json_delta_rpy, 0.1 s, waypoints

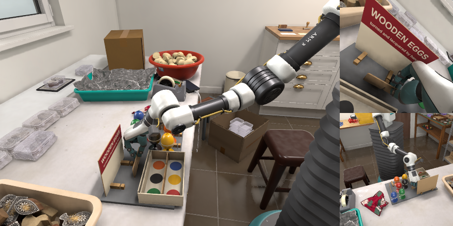R 545 -509 50, 0 0 -100, 74 -68 0, 0, tips 15 41 124, 24 53 126, 6 54 125, -10 41 64, -21 39 57. Base. Camera 759 5 546, -49 -70 -52, -81 58 -2

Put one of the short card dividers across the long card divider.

{"arm": {"position": {"x": 0.0, "y": 0.0, "z": 10.0}, "rotation": {"roll": -0.2, "pitch": -0.2, "yaw": -0.2}, "thumb": {"thumb_x": 1.9, "thumb_y": 18.8, "thumb_z": -7.2}, "index": {"index_x": -2.2, "index_y": -9.4, "index_z": -3.3}, "middle": {"middle_x": -1.2, "middle_y": -7.6, "middle_z": -3.5}, "ring": {"ring_x": 0.1, "ring_y": -0.1, "ring_z": -4.6}, "little": {"little_x": 0.5, "little_y": 0.3, "little_z": -3.4}}, "base": {"forward": -0.3, "left": 0.0, "turn_left": 0.0}}
